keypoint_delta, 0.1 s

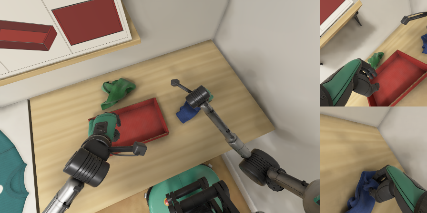R 167 651 287, -5 99 -11, 61 12 78, 10, tips 16 36 122, 21 60 124, 4 61 124, -13 59 122, -28 60 109. L -146 498 120, -1 100 8, 17 8 -98, 18, tips 15 -30 124, 21 -63 125, 4 -63 125, -13 -64 122, -28 -66 109. Base. Camera 676, 0 93 38, 100 0 0

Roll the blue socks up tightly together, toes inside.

R502501505505499503493498488t500504499i500497500m500498500r500498500l500499500 L500500500499500505501500496t501500500m501499500r500501500l500500500 B500500500
